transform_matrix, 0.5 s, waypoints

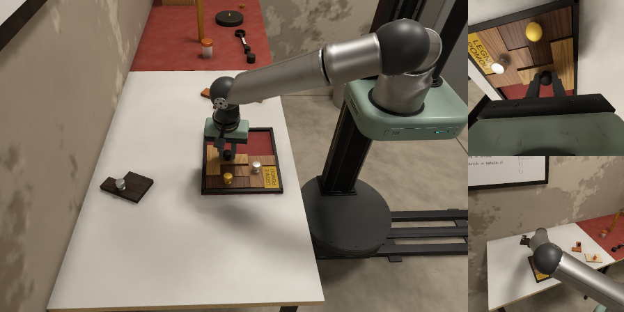R 193 -524 45, -11 1 -99, -13 -99 0, 23. Camera 866 -541 719, -70 4 -71, 4 100 1
matrix: 0.986 -0.132 -0.106 0.193 -0.132 -0.991 0.014 -0.524 -0.107 0.000 -0.994 0.045; gripper: 0.023

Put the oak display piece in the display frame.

matrix: 0.986 -0.132 -0.106 0.196 -0.132 -0.991 0.013 -0.524 -0.106 0.001 -0.994 0.038; gripper: 0.012
